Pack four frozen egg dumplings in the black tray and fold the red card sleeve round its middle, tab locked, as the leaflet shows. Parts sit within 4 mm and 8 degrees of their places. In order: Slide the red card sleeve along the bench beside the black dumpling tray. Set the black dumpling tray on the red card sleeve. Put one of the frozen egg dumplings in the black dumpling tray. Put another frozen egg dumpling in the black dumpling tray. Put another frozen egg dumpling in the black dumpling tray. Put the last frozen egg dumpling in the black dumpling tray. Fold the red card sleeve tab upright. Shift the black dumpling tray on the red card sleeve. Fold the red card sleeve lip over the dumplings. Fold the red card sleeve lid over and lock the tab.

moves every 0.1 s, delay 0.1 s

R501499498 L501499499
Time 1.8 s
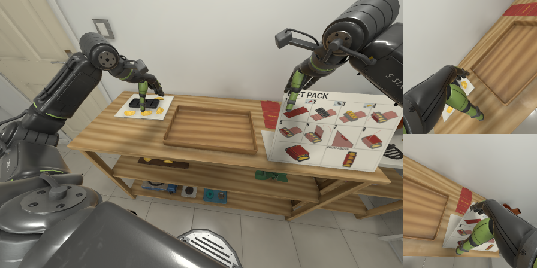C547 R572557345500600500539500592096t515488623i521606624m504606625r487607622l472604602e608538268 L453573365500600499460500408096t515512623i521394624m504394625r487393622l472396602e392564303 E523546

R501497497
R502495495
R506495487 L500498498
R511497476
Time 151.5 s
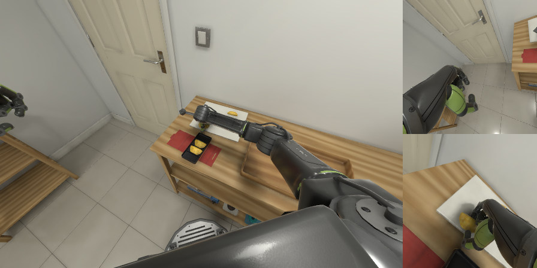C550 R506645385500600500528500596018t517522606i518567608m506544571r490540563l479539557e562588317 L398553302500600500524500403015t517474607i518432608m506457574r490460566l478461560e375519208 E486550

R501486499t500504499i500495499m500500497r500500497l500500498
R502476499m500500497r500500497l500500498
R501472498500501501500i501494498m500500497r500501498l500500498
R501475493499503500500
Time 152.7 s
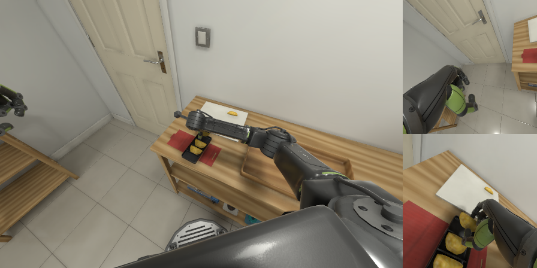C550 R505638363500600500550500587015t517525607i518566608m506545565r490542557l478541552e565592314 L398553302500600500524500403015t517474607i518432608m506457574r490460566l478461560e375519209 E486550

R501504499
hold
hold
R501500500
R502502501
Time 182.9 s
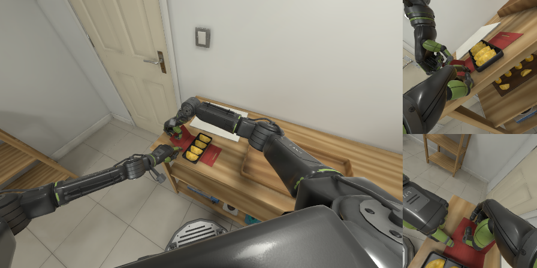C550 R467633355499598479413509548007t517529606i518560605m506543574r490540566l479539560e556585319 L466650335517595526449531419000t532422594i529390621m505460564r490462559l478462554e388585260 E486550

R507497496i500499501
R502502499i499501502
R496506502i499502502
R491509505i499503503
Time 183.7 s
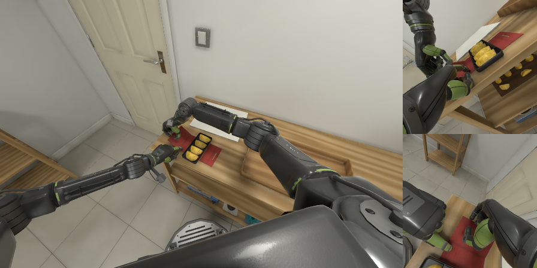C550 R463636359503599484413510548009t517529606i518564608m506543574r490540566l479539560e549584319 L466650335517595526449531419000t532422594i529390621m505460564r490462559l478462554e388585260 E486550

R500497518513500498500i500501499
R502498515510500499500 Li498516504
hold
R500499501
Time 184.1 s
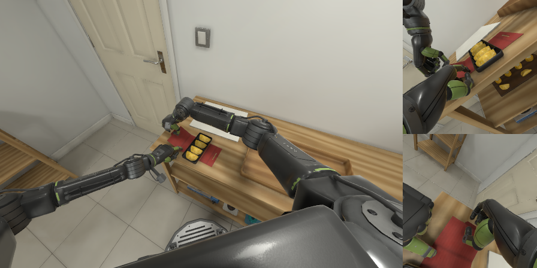C550 R463636365505600497413506549010t517529606i518565608m506543574r490540566l479539560e549583320 L466650335517595526449531419000t532422594i528391621m505460564r490462559l478462554e388585260 E486550

hold
Li498516505
R501501500499501499500
R502503500499501498500
R502506500499500498500 Li499514504
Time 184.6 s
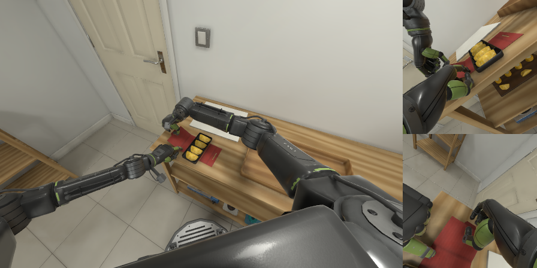C550 R463636366506600496414507550010t517529606i518565608m506543574r490540566l479539560e548583320 L466649335517595526449531419000t532422594i528391622m505460564r490462559l478462554e388585260 E486550

R500510501 Li499514504
R500510500e496500500
R502507498
R505504498
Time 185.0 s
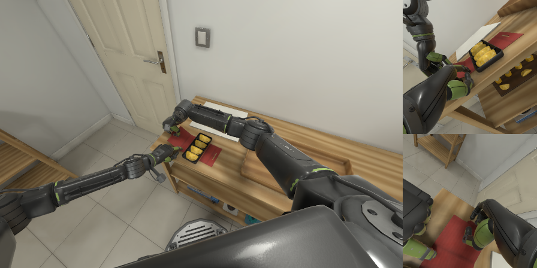C550 R463640366507600496413509549010t517529606i518565608m506543574r490540566l479539560e547583320 L466650335517595526449531419000t532422594i529391621m505460564r490462559l478462554e388585260 E486550

R506503497
R505502498502500503500 Li498514504
R502503498504500507500
R500507499505500510500
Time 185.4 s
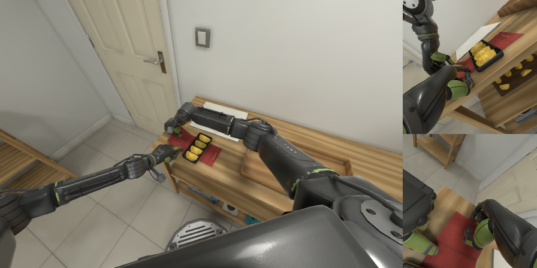C550 R464642365503600499413503550010t517529606i518565608m506543574r490540566l479539560e551586319 L466650335517595526449531419000t532422594i529390621m505460564r490462559l478462554e388585260 E486550

R499511501506500511500
R500511500505500508500 Li499513504
R502508499t500499501
R504505498t500499502i500498499
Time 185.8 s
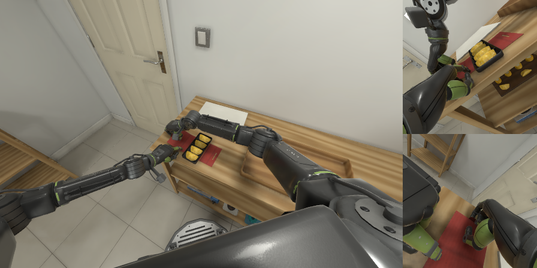C550 R464646365492600505414490549009t517531605i517566608m506543574r490540566l479539560e555591316 L466650335517595526449531419000t532422594i529390621m505460564r490462559l478462554e388585260 E486550

R507503497499500499500t500498502i500497499
R508502496499500498500t501497503 Li498514504
R508501496499500498500t501496503i501496498
R507501496i501495498
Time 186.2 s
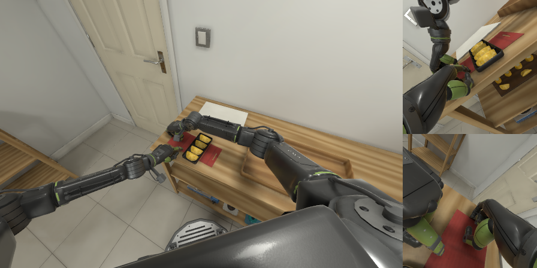C550 R466647364494600504413492549011t518530606i517569609m506543574r490540566l479539560e557591316 L466650335517595526449531420000t532422594i529390621m505460564r490462559l478462554e388585260 E486550

R506501496499500499500i501493497
R505502496499500498500t499500500i501495497
R504503497498500497500t500503499i501494497m500500498r500500498l500500499
R502504497498500496500t500505498i501493497m500500497r500500497l500500497 Li497513504
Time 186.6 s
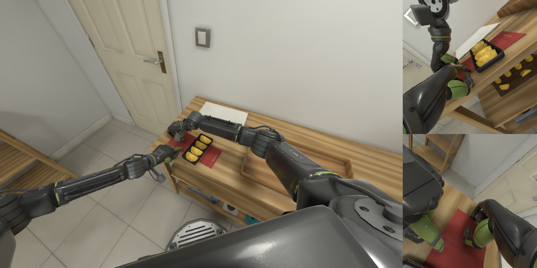C550 R467647364495600503413494550013t518529607i517570609m506543574r490540566l479539560e557591316 L467650335517595526449531420000t532422594i530390621m505460564r490462559l478462554e388585260 E486550

R501504498498500497500t500504498m500500497 Li496513504
Rm500500497r500500497l501500497
R501502498499499499500m500500497r500500497l501500497
R501501498m500500497r500500497
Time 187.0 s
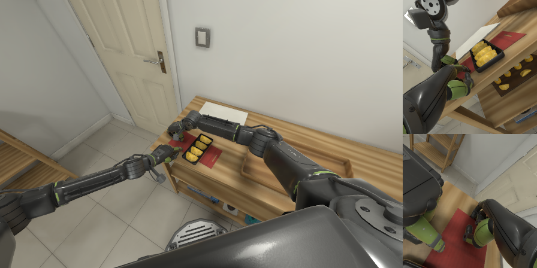C550 R467648364498600501413498550008t518534605i517570609m506543570r490540562l479539556e555590316 L467650335517595526449531420000t532422594i529390621m505460564r490462559l478462554e388585260 E486550

Rm500500497r500500497l500500498
Rm500500497l500501498
Rm500500497r500501498
Rm500501498l500501499
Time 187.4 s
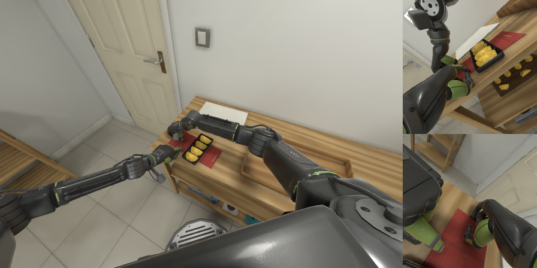C550 R467648364499600501413498550008t518534605i517569609m506543566r490540559l479540553e555590317 L467650335517595526449531420000t532422594i529390621m505460564r490462559l478462554e388585260 E486550

R501499498501500501500m500501498r500501499l500501499
R501498497502500502500r500501499
R502498497502500503500 Li496513503
R503498497502500504500r499501499
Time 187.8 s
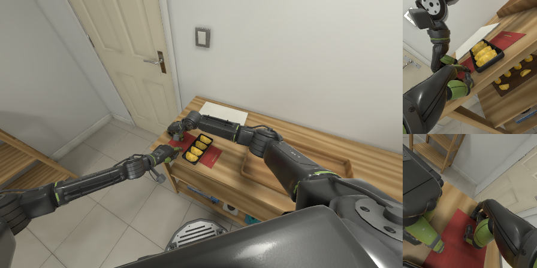C550 R466647364496600503413495550008t518534605i517569609m506544564r490541558l479541552e556591316 L467650335517595526449531420000t532422594i529390621m505460564r490462559l478462554e388585260 E486550

R503498496501499503500r499501499
R504499496
R505501495 Li496514504
R506502495499500499500
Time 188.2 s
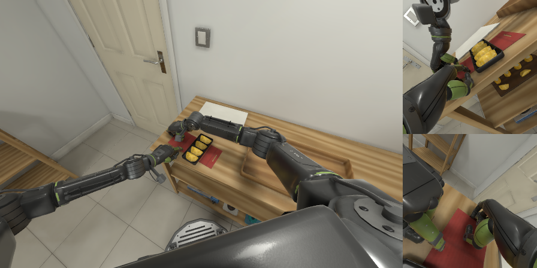C550 R467646364493600504413492549009t518534605i517571609m506544564r490542557l479541552e559591315 L467650335517595526449531420000t532422594i529391621m505460564r490462559l478462554e388585260 E486550

R505503496498500497500
R503503496498500496500
R502504497498500496500
R502504497498500497500
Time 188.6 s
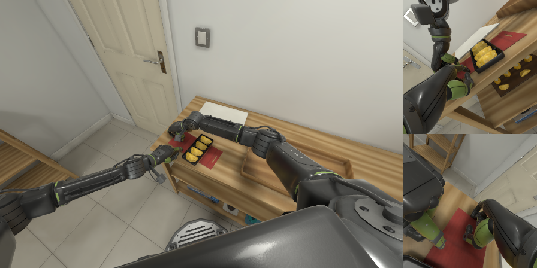C550 R468647363497600502413496550009t518534605i516572609m506544564r490542557l479541552e557590316 L467650334517595526449531420000t532422594i529391621m505460564r490462559l478462554e388585260 E486550

R502503497
R501502498 Li496514505
hold
R501501497500499499500 Li496513504
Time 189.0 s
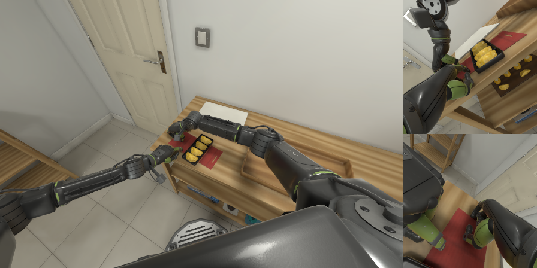C550 R467648364498600501413498550009t518534605i517571609m506544564r490542557l479541552e556590316 L467649334517595526449531420000t532422594i529391622m505460564r490462559l478462554e388585260 E486550

hold
L497508499
Li497512504
R502500497500500500500
R502498497501500502500
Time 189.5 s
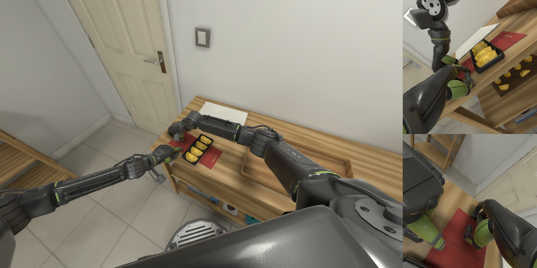C550 R467648364498600501413498550009t518534605i517571609m506544564r490542557l479541552e556590316 L467649334517595526449531420000t532422594i529391622m505460564r490462559l478462554e388585260 E486550

R502497497502500504500 Li497511503
R503497497502499504500 L497508499i496511503
R503499496501499503500 Li496510503
R504500495 Li496511503
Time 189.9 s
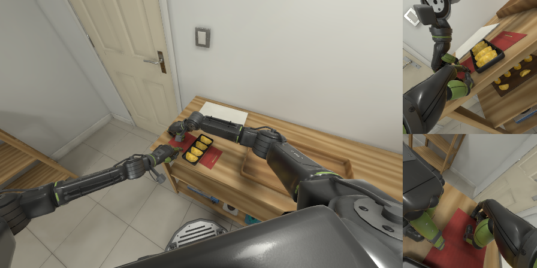C550 R467646364493600504413492549009t518534605i517571609m506544564r490542557l479541552e559591315 L467649334517595526449531420000t532422594i529391622m505460564r490462559l478462554e388585260 E486550

R505501495500500499500
R506502495499500498500
R505503495498500497500 Li496510503
R504504495498499496500
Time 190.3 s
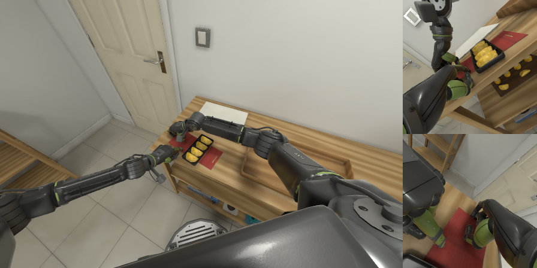C550 R469646363494600504414493550010t518534605i516573610m506544564r490542557l479541552e560591315 L467649334517595526449531420000t532422594i529391622m505460564r490462559l478462554e388585260 E486550

R502505496498499496500
R502505496498500497500
R502504496498500498500
R501503497
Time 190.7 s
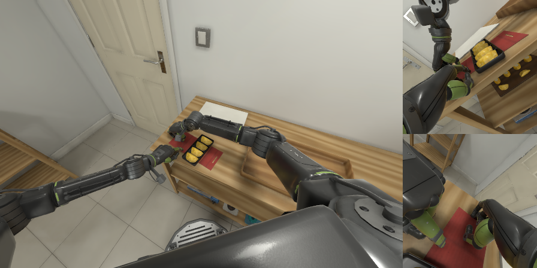C550 R469647363498600501414498550010t518534605i516573610m506544564r490542557l479541552e558591316 L467649334517595526448531420000t532422594i529391622m505460564r490462559l478462554e388585260 E486550

hold
Li495509502
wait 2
R501500497 Li495510503
R501497497500499500500 Li495511503
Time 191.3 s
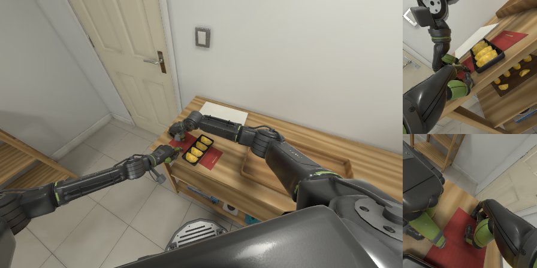C550 R468648363498600501413498550010t518534605i516572610m506544564r490542557l479541552e557590316 L467650334517595525448531420000t532422594i529390621m505460564r490462559l478462554e388585260 E486550

R501492497 Li495511504
R500487497499499497500
R498484498497500494500 Li495511504
R494484501495500492500 Li495510503
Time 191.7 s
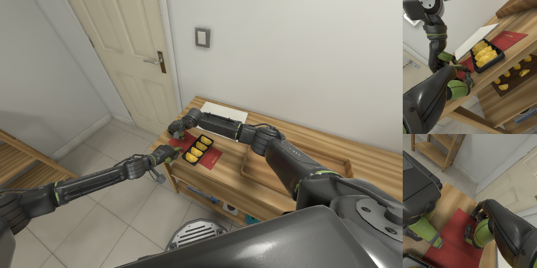C550 R468643363502600499413502550008t518534605i517569608m506544564r490542557l479541552e555588318 L467650334517595526448531420000t532422594i528391621m505460564r490462559l478462554e387585260 E486550

R490484504495500492500 Li496509503
R487486506496500493500t500496502i500499501m500500506r500499505l500499504
R487490507498500495500i500501501
R492496504499500498500m500500506
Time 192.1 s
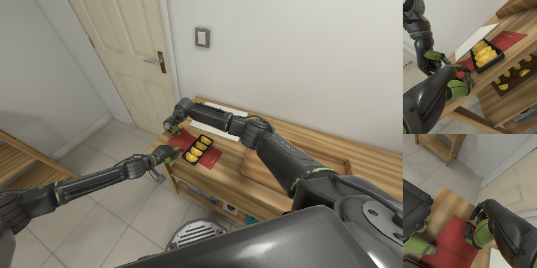C550 R463638366512599493414514549008t518531606i518564608m507544569r490541561l478540555e544582320 L467650335517595526448531420000t532422594i528390621m505460564r490462559l478462554e388585260 E486550

R497498501t500498500m500500505r500500502l500500502
Rt500499500m500499504r500500502l500500502
Rr500500502
Rr500500502l501500502
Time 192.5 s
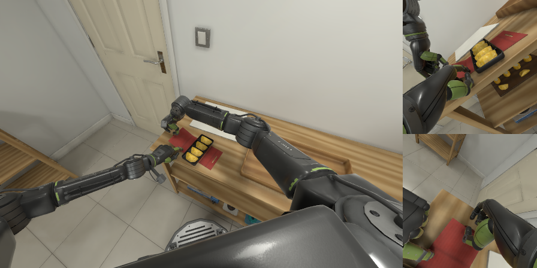C550 R462637366512599493414514549009t518530606i518564608m507543574r490541564l478540558e543581320 L467650335517595526448531420000t532422594i529390621m505460564r490462559l478462554e388585260 E486550

Rr500500502
R501500501
Rr500499501l500499501
R501500501
hold
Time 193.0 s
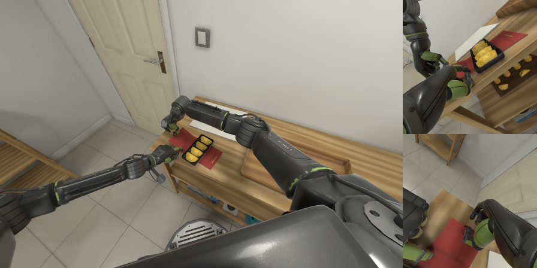C550 R463637367512599493414514549009t518530606i518564608m507543574r490540566l478539560e543581320 L467650335517595526448531420000t532422594i529390621m505460564r490462559l478462554e388585260 E486550

hold
hold
R506503499498504497500
R511506499497508495500 Li497510504
R508509500498507496500
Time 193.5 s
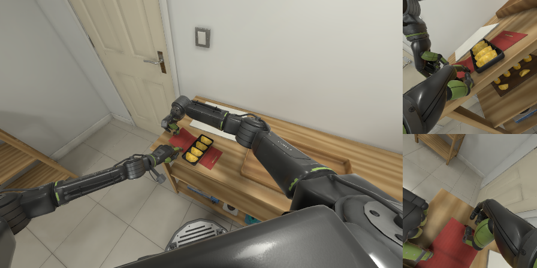C550 R464639366515598491417517552009t518530606i518564608m507543574r490540566l478539560e543581320 L467650335517595526448531420000t532422594i529390621m505460564r490462559l478462554e388585260 E486550

R503511501
R502509499 Li496509503
R504506497 Li496508503
R506503496
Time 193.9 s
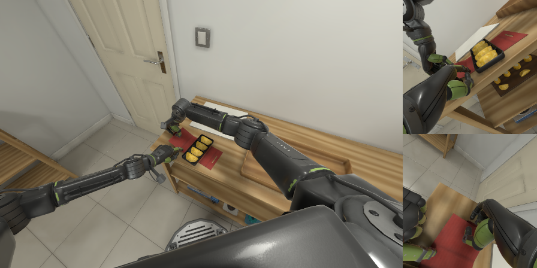C550 R466642366517598489419520556009t518530606i518564608m507543574r490540566l478539560e543583320 L467650335517595526449531420000t532422594i529390622m505460564r490462559l478462554e388585260 E486550

R506501497500500501500e509500501
R504501498503500505500e515503500 L497507500i496508502
R502501499506500509500 Li496508502
R502503499507500511500
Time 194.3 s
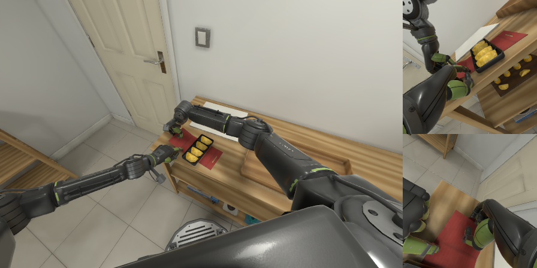C550 R467644365512599492419514556010t518530606i518565608m507543574r490540566l478539560e549585320 L467650335517595526449531420000t532422594i529390621m505460564r490462559l478462554e388585260 E486550

R501504499507500511500 Li495510503
R501505499508500511500
R501505499507500510500
R502505499504500507500
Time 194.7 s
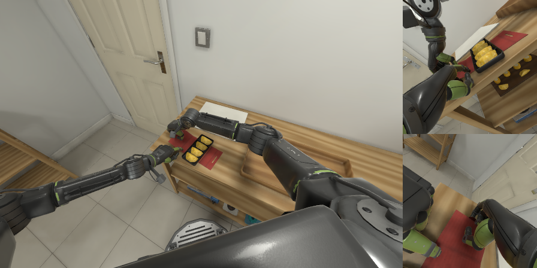C550 R467646365496600503418495557010t517530606i518566609m507543574r490540566l478539560e557590316 L467650335517595525449531420000t532422594i529390621m505460564r490462559l478462554e388585260 E486550

R503505498i500498499
R505503497500500500500i500497498
R507502495499500498500 Li496510503
R507502495498500498500t500497502i500495498
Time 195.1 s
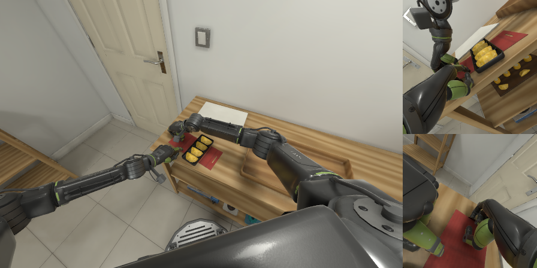C550 R467647365492600506418490557010t517531606i517568609m507543574r490540566l478539560e559592316 L467650334517595525448531420000t532422594i529390621m505460564r490462559l478462554e388585260 E486550

R507502495498500498500i501494498
R507502495i501491497
R506502495
R504503495498500497500t500501500i502488496
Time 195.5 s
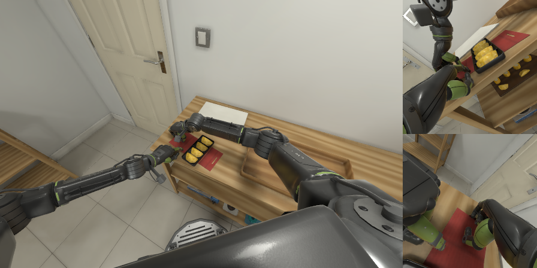C550 R469647364494600504418492557014t517528607i516571610m507543574r490540566l478539560e561591315 L467650334517595525448531420000t532422594i529390621m505460564r490462559l478462554e388585260 E486550

R503505495497499496500t500501499i502487495
R502505496498499496500i502485494
R502505496498499497500i503484493
R501503496i503484493
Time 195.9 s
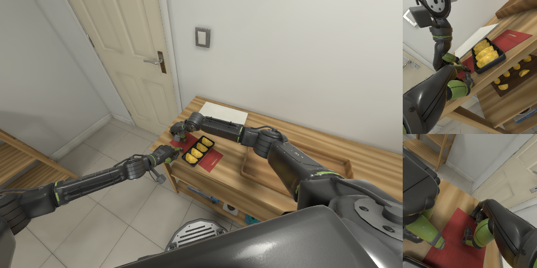C550 R470648364498600502418497557013t517529606i516570610m507543574r490540566l478539560e559590316 L467650334517595525448531420000t532422594i530391621m505460564r490462559l478462554e388585260 E486550

R501502496i503484492 Li494509503
R501502496500500499500t500499501i503483492
hold
Ri503483491
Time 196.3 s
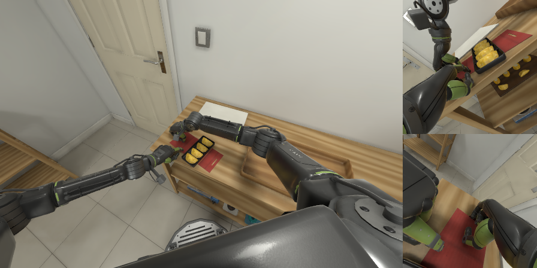C550 R469648364498600501418498557012t517528606i517568609m507543574r490540566l478539560e558590316 L467650334517595525448531420000t532422594i530391621m505460564r490462559l478462554e388585260 E486550

Li494508503
Rt500501500i503483490 Li493508504
R502501495501499501500
R503500495502499503500t500502500i504482490
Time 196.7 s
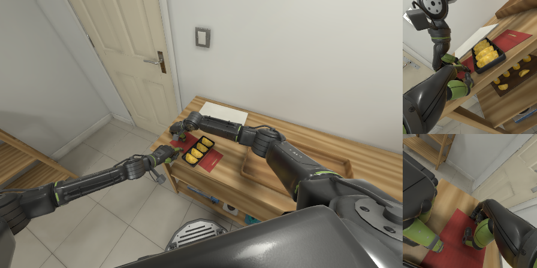C550 R469647364498600502418498557012t517528606i517567609m507543574r490540566l478539560e558590316 L467650334518595525448531420000t532422594i530390622m505460564r490462559l478462554e388585260 E486550

R503500494502499504500 Li493510503
R504501493502499503500t500502500 Li493511503
R505502493
R506504493t500501500i502486491 Li493509502
